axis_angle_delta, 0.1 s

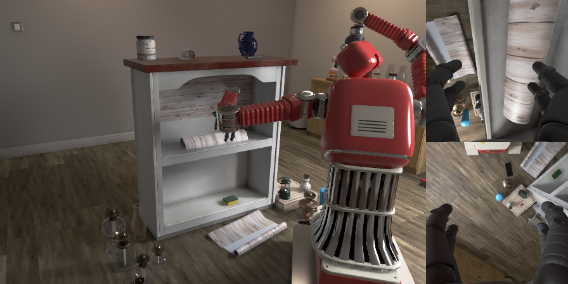R 470 28 917, 0 0 -100, 0 100 0, 126, tips 18 -74 147, 18 74 147, -18 74 147, -18 -74 147. L 359 649 547, 18 20 -96, 73 62 27, 104, tips 18 60 146, 18 -60 147, -18 -60 147, -18 60 147. Camera -1359 294 1082, 92 22 -32, 24 -97 1

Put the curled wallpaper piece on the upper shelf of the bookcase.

right position: 0.0 0.0 0.0; rotation: 0.67 -0.74 0.02 0.1
left position: -3.8 -3.4 0.5; rotation: -0.81 0.58 -0.07 0.6; gripper: 10.4; thumb: 0.0 0.0 0.0; index: 0.0 -0.1 0.0; middle: 0.0 0.0 0.0; ring: 0.0 0.0 0.0
